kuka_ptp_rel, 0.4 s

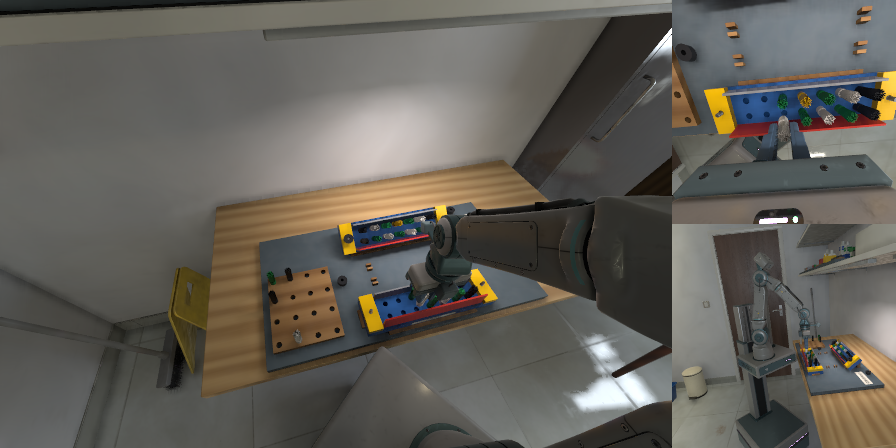R joints -46 3 -6 137 0 40 -14, 299 199 123, 0 0 -100, 80 -60 0, 16. Torso joints 484. Base. Head 40 50. Camera -18 199 671, 49 41 -77, 64 -77 0

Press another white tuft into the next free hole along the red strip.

PTP_REL {A1 0.41, A2 1.92, A3 -0.03, A4 1.13, A5 0.37, A6 -3.04, A7 -0.74}
GRIP(0.4)
